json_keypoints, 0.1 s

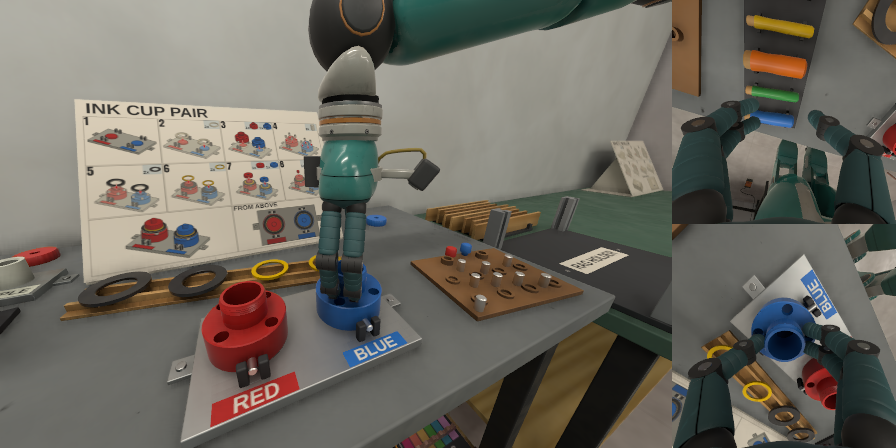R 396 -140 62, -3 1 -100, -82 57 3, 40, tips 0 -29 144, 12 28 146, -12 28 146. L 396 248 115, -1 2 -100, 29 -96 -2, 53, tips 0 36 146, 12 -35 146, -12 -35 146. Base. Head -23 20. Camera 193 -37 207, 86 -37 -34, -40 -92 0
{"right": {"points": [399.7, -141.2, 182.3, 420.9, -157.6, 61.6, 371.9, -123.2, 63.2], "thumb": [0.0, -29.1, 144.5], "index": [11.5, 28.2, 146.0], "middle": [-11.5, 27.5, 145.8]}, "left": {"points": [396.6, 245.6, 235.2, 406.6, 213.1, 114.4, 385.1, 283.3, 116.0], "thumb": [0.0, 35.8, 145.6], "index": [11.5, -35.1, 146.2], "middle": [-11.5, -34.5, 146.4]}, "base": [0.0, 0.0, 0.000], "head": [-0.408, 0.350]}

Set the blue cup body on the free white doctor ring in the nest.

{"right": {"points": [401.6, -144.2, 196.3, 422.5, -159.9, 75.0, 371.0, -123.1, 77.8], "thumb": [0.0, -31.4, 144.4], "index": [11.5, 28.9, 145.9], "middle": [-11.5, 28.0, 145.8]}, "left": {"points": [396.8, 245.6, 234.4, 406.6, 213.2, 113.6, 385.1, 283.3, 115.3], "thumb": [0.0, 36.4, 145.5], "index": [11.5, -35.7, 146.2], "middle": [-11.5, -34.7, 146.4]}, "base": [0.1, 0.2, 0.000], "head": [-0.406, 0.350]}
